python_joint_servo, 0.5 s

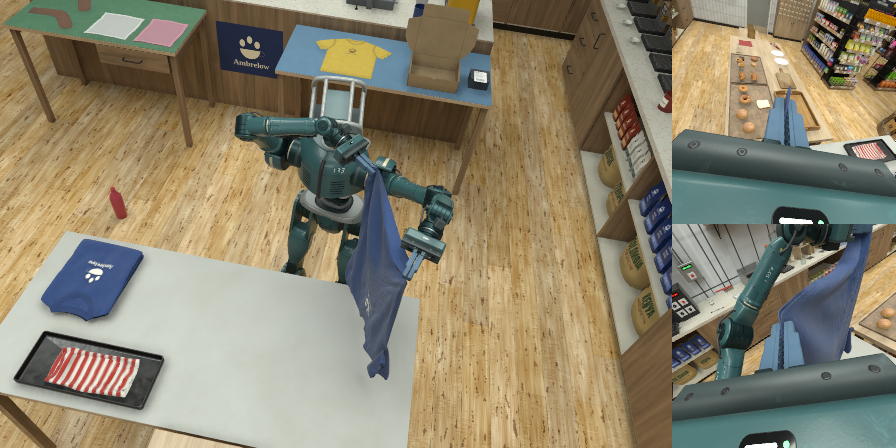R joints 138 5 -75 87 -82 40 40, 311 234 1522, 33 91 -25, 94 -35 0, 3. L joints 133 48 -98 46 -76 52 -7, 651 455 1527, 97 -10 -24, -10 -99 1, 3. Torso joints 467. Base. Camera 1488 511 2618, -63 -20 -75, -38 92 7
right.servo_j([2.404, 0.093, -1.311, 1.510, -1.423, 0.699, 0.698])
right.gripper.move(0.003)
left.servo_j([2.325, 0.838, -1.706, 0.810, -1.326, 0.904, -0.131])
left.gripper.move(0.003)
torso.move(0.467)
base.move(0.000, 0.000, 0.000)

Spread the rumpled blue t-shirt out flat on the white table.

right.servo_j([2.447, -0.159, -1.329, 1.295, -1.478, 0.645, 0.746])
right.gripper.move(0.005)
left.servo_j([2.281, 0.814, -1.692, 0.744, -1.318, 0.856, -0.169])
left.gripper.move(0.000)
